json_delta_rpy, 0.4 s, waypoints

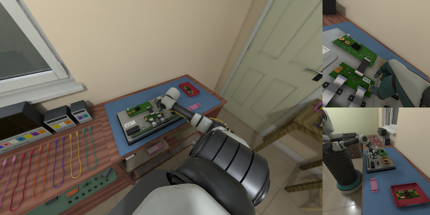R 457 -464 108, 2 8 -100, 97 -26 0, 13, tips 15 27 124, 15 66 125, 6 43 74, -10 40 66, -21 39 59. Base. Head -46 46. Camera 51 -64 713, 48 -50 -72, -72 -70 0

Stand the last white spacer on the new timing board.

{"arm": {"position": {"x": 6.1, "y": 4.1, "z": 6.7}, "rotation": {"roll": -4.8, "pitch": 1.1, "yaw": 0.0}, "grip": 0.13, "thumb": {"thumb_x": 0.0, "thumb_y": -0.3, "thumb_z": 0.0}, "index": {"index_x": -0.1, "index_y": -0.4, "index_z": 0.0}, "middle": {"middle_x": -0.4, "middle_y": -0.7, "middle_z": -0.4}, "ring": {"ring_x": 0.0, "ring_y": 0.1, "ring_z": 0.6}, "little": {"little_x": 0.3, "little_y": -0.1, "little_z": -0.1}}, "base": {"forward": 0.0, "left": -0.1, "turn_left": 0.0}}
